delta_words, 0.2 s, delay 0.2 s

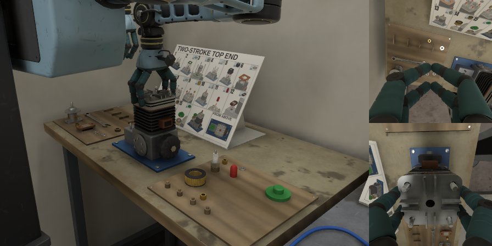R -86 245 883, 0 100 1, -77 0 -64, 86, tips 19 -52 131, 19 51 131, -19 51 131, -19 -51 131. L -204 168 1135, 0 100 0, 79 0 -61, 0, tips 19 8 130, 19 -6 129, -19 -7 129, -19 7 129. Base. Camera 412, 0 34 94, 100 0 0

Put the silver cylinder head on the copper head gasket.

R down 1 tipaway 0 open 11t500493500i500507500m500507500r500493500 L right 0 open 1t500497499i500504498m500505499r500495499 B500500500
